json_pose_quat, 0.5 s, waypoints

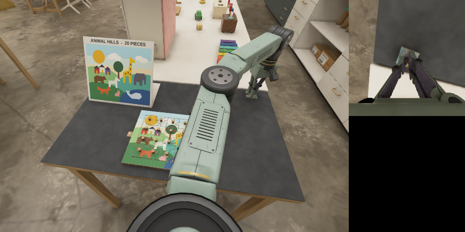R 871 -266 28, 0 0 -100, -31 95 0, 8. Base. Camera 233 12 528, 65 10 -75, 15 -99 0
{"arm": {"position": [0.871, -0.266, 0.028], "rotation": [0.000, 0.155, -0.988, -0.001], "gripper": 0.008}, "base": [0.000, 0.000, 0.000]}

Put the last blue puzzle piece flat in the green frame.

{"arm": {"position": [0.861, -0.255, 0.060], "rotation": [0.000, 0.192, -0.981, -0.001], "gripper": 0.000}}
